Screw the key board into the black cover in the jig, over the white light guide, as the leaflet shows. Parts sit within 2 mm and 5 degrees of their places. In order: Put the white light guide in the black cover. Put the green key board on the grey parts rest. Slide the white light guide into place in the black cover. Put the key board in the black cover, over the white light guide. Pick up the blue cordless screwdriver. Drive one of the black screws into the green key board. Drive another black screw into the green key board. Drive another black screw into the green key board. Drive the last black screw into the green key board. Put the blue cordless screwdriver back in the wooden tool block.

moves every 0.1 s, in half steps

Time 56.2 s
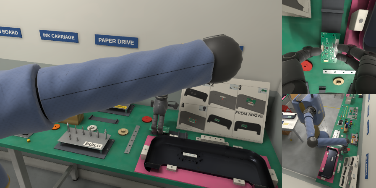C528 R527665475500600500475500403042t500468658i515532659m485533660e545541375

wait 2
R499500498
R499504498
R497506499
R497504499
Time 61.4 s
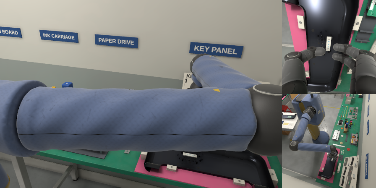C528 R558655430500600500523500597020t500478659i515521660m485521660e552551324

R497518497500502500500
R497506499
R497500499
hold
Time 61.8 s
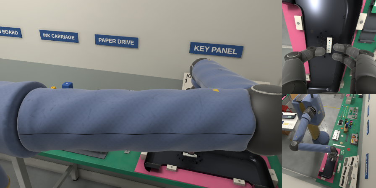C528 R558658430500600500524500597020t500478659i515521660m485521660e552551325

hold
hold
R500504500
R501512502
R501524502
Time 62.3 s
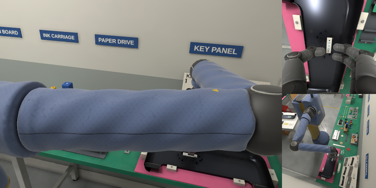C528 R558660430500600500524500597020t500478659i515521660m485521660e552551325

R498530501
R497530499
R497522499
R497514499
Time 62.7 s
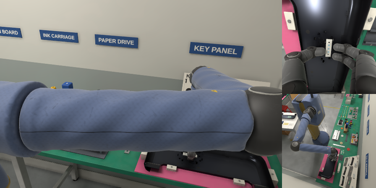C528 R558666431500600500524500597020t500478659i515521660m485521660e552553326

R497510499
hold
R498502501m500501500
hold
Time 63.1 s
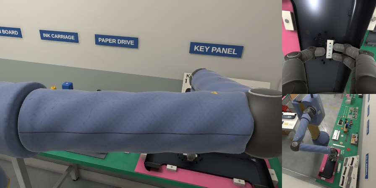C528 R558668430500600501524499597020t500478659i515521660m485520660e552553326

hold
R497500499502500499500
R497498497506500498500m500502501
R499498496
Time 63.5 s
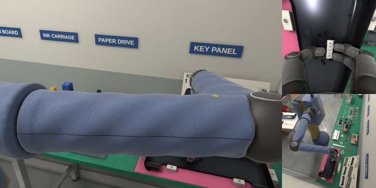C528 R558668430501600504524496597020t500478658i515521660m485521660e552554323

R499498498t500499500m500501500
hold
R497498499m500499500
hold
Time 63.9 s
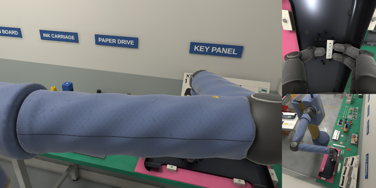C528 R558668430501600504524496597020t500478658i515521660m485521660e552554323

Rt500499501
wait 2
R497498499t500504501i500495500m500495500
hold
R498498501i500495500m500495500
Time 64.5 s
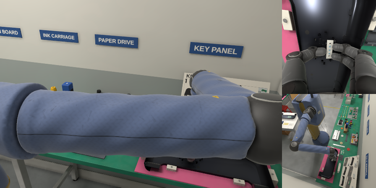C528 R558668430501600504524496597013t500482658i515517660m485517660e552554323

Rt500503500i500495500m500495500
Rt500503500i500500499m500495500
Rt500499499i500499499m500499499
Rt500501499i500498499m500498498
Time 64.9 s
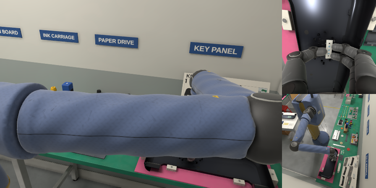C528 R558668431501600504524496597011t500482659i515516660m485515661e552554323

Rt500501498
Rt500502499i500497499m500497498
Rm500497499
R498496501
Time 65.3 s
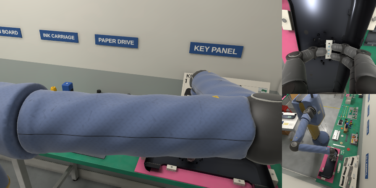C528 R558668431501600504524496597011t500482658i515515660m485515660e552554323

R499496503
hold
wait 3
R497494499
R497490499
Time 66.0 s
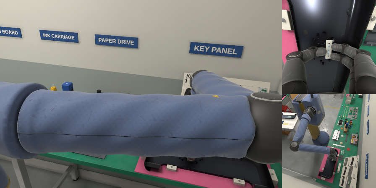C528 R559668431501600504524496597011t500482658i515515660m485515660e552554323

R497486497
R496486495498502501500
R495488491496502501500
R494492490493502503500
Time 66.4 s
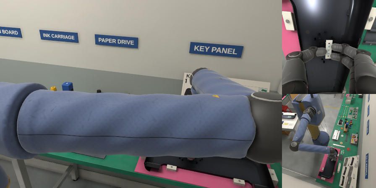C528 R558666430501600503525497597011t500482658i515515660m485515660e552554323

R494496490492502501500
R495496491494502500500
R495496491
hold
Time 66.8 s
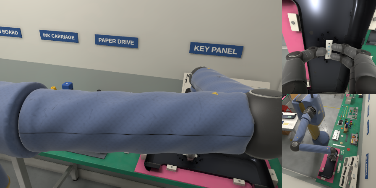C528 R558666428500600499526501596011t500482658i515515660m485515660e552553325

hold
hold
R497498499
hold
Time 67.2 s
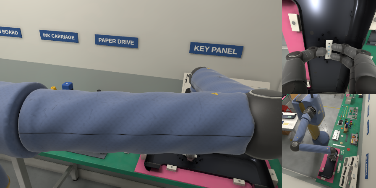C528 R557666428500600499526501597011t500482658i515515660m485515660e552553325

hold
hold
R497496499498500501500
R497496499493500503500
R497498499492500501500
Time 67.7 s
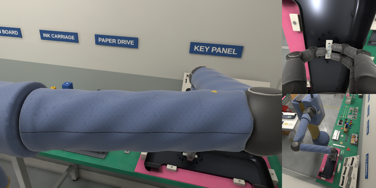C528 R557666428499600496526505596011t500482658i515515660m485515660e552553327

R498500501
R499502498498500501500
R497500497
R497500497
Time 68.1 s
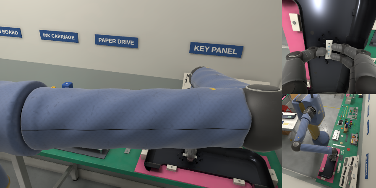C528 R557667428498600494526506596011t500482658i515515660m485515660e552553329

R497500499
R497496499
hold
hold
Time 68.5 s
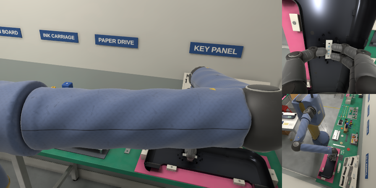C528 R557667428498600494526506596011t500482658i515515660m485515661e552553329

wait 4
R497494499502500499500
R497492499507500497500
R497492499516500496500
R497494497519498495500
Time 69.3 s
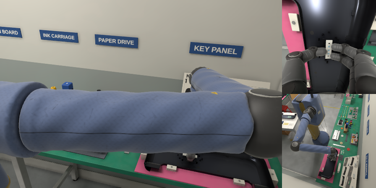C528 R557666428500600499526501597011t500482658i515515660m485515661e552554324

R497496497519498495500
R497496499516500496500
R497496499510500498500
hold
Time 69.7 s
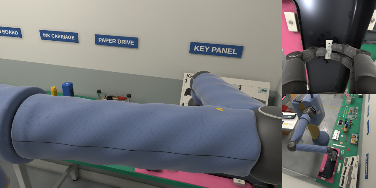C528 R557666428503599510525490596011t500482658i515515660m485515661e551556315

hold
hold
hold
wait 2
R500498500t500502500i500497498m500497498
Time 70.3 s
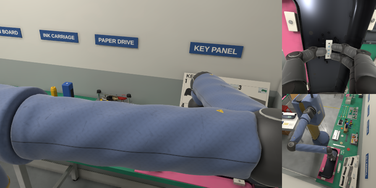C528 R557666428503599511525489596011t500482658i515515660m485515661e551557314

R500500500
R497502499
hold
R497500499
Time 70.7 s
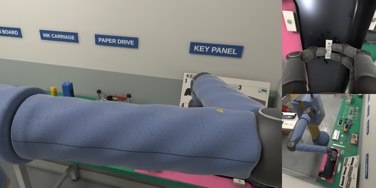C528 R558667428502599511525489596011t500481659i515515659m485514660e551557314

R497502499
R497502499
R497502499
R497496499
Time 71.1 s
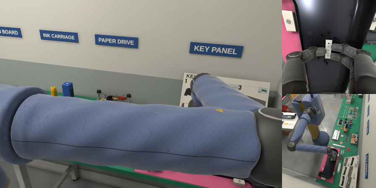C528 R558668428503599511525489596011t500481659i515514659m485514660e551557314

hold
hold
hold
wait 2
Rt500502499i500499500m500499500
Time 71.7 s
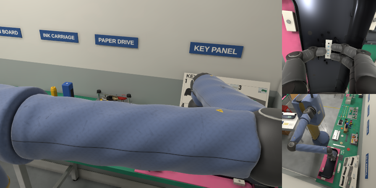C528 R558667428502599511525489596011t500481659i515514659m485514660e551557314

Rt500501500i500499500m500499500
Rt500498500i500501500m500501500
Rt500497500i500503500m500503500
Rt500495500i500505500m500505500
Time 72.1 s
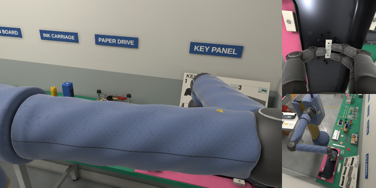C528 R558667428502599511525489596012t500480659i515515659m485515660e551557314

hold
Rt500496500
Rt500497500
hold
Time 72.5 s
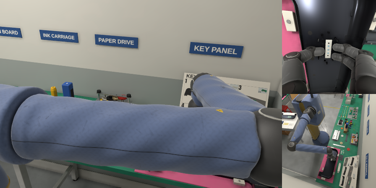C528 R558667428502599511525489596021t500476659i515519660m485519660e551557314

Rt500500501
Rt500502500i500501500m500501500
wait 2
R497484499m500501500
R497470499502498499500t500497500i500504500m500505500
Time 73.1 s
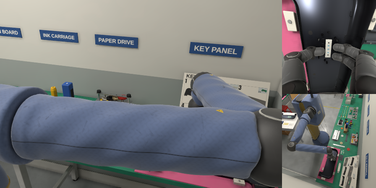C528 R558666428503599511525489596021t500477659i515520660m485520660e551557314

R496452501502488495500t500488501i500513500m500513500
R493438505501474491500t500487501i500514501m500514501
R487432511502456482500
R482438515504442471500m500505500
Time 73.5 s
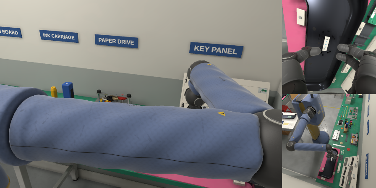C528 R556654430509599514500486599047t500464660i515533660m485534661e551556312

R476444522505434462500t500499499
R474452527503434458500
R473464532499436458500
R470474535497436458500
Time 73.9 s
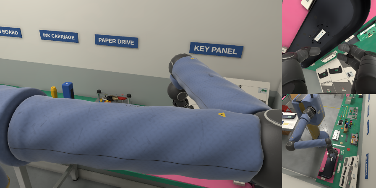C528 R552645436529593524451492587048t500464659i515534661m485535661e551555311

R469480537493436460500e501494515
R469484536491434459500e502490516
R469488537487434460500
R469492537482434464500
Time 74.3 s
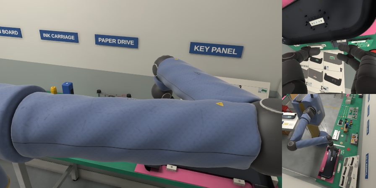C528 R546643444541585534418518554048t500464659i515534661m485535661e551553316

R470496539477434468500
R470496539473434474500
R470496539469434480500
R471496541465432486500e502482551
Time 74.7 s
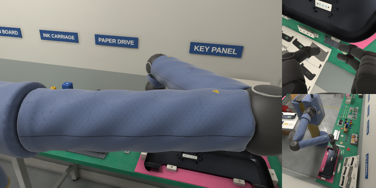C528 R541643453539585536409540504048t500464659i515534661m485535661e552551325

R473496542461432493500e501474558
R473496542461434498500e499472565
R473498542460434502500e497474572
R473500542460434507500e495476581
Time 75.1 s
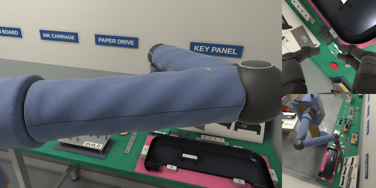C528 R535643462524594526420534450048t500464659i515534661m485535661e552545339

R474506544461434511500e491476589
R472512545463434514500e487480599
R473522542468436517500e481472601
R474530540472438515500e476468601
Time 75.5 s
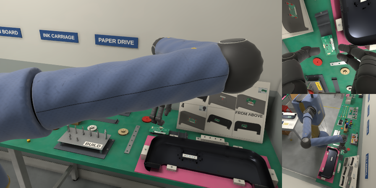C528 R530648471506600508452510413048t500464659i515534661m485535661e549539360

R481536529481446512500e479482581
R487542518488458507500e485500557
R493534505495476504500
R496522500
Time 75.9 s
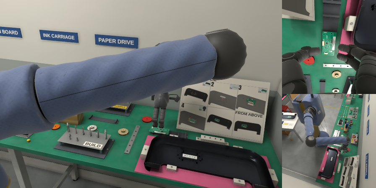C528 R527656474500600500476500403048t500464659i515534661m485535661e546537372

R497512499
hold
R498500501
R497498499
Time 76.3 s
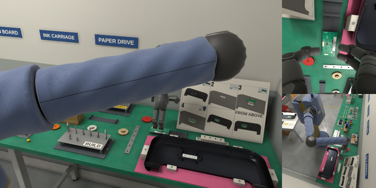C528 R527657474500600500476500403048t500464659i515534661m485535661e546538373

hold
hold
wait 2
R497504499
R497514497
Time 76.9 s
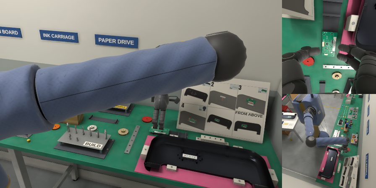C528 R527658474500600501475501403048t500464659i515534661m485535661e546538373

R497526497
R497530497
R497528499
R497522499
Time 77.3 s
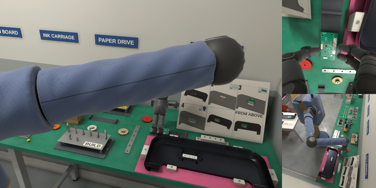C528 R527664474500600500476500403048t500464659i515534661m485535661e546541374

R497514499
R497508499
R497502499
R497500499
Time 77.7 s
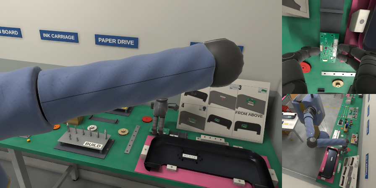C528 R527667474500600500475500403048t500464659i515534661m485535661e546543374

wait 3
R497498499
Rt500504500i500496500m500496500
Rt500505500m500495500
hold
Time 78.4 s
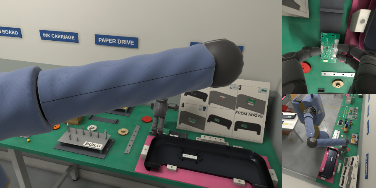C528 R527667474500600501475501403043t500467659i515532661m485532661e546543374

Rt500502499i500499499m500499499
Rt500503499i500498499m500498499
Rt500504498i500497498m500497498
Rm500497499
hold
Ri500497499
hold
R497496499t500505498i500496499m500496499
R497488499
R497478499
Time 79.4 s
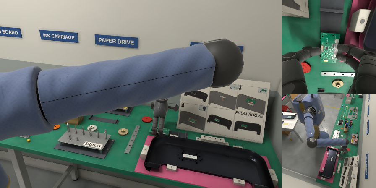C528 R527667474500600501475501403043t500467659i515532660m485532660e546543374

R497460499
R499444498501500497500e500476489
R499426496513500489500e505472464
R498418488522500479500e513476433
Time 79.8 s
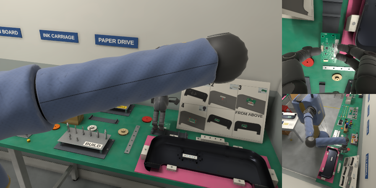C528 R528657474503600504476505403042t500467659i515532660m485532660e547538369

R506426470530500471500
R514444454535500467500
R522464440536500465500
R527476430532500466500
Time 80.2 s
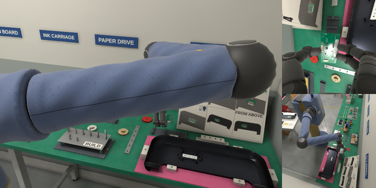C528 R531644466525593527480533408042t500467659i515532660m485532660e551539347

R537486413521502471500
R546492401507502480500
R547496405487502501500e499530406
R544502415472502521500e496512439
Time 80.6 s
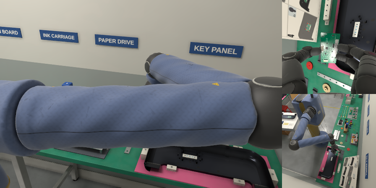C528 R541643447536587533484541410042t500467659i515532660m485532660e552548323

R540510431465502532500
R534520442464502535500
R530532450465502537500
R526546456471500537500
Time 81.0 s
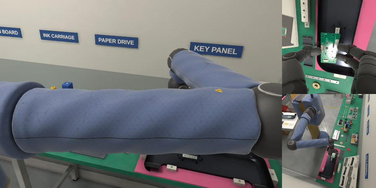C528 R548648433514598510477514404042t500467659i515532660m485532660e551548320

R518556468478500528500
R509556479489500515500
R502540493
R499524496498500501500
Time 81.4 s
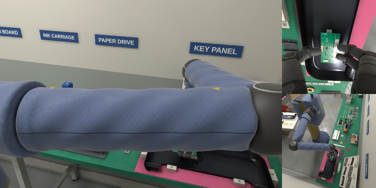C528 R551659429500600501476501403042t500467659i515532660m485532660e552550323

R495512498e500496511
R497504499
R498498501
hold
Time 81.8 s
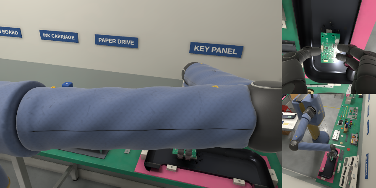C528 R551662429500600500476500403042t500467659i515532660m485532660e552549324

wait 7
R499498498
R501498497
R505500496
R507500497
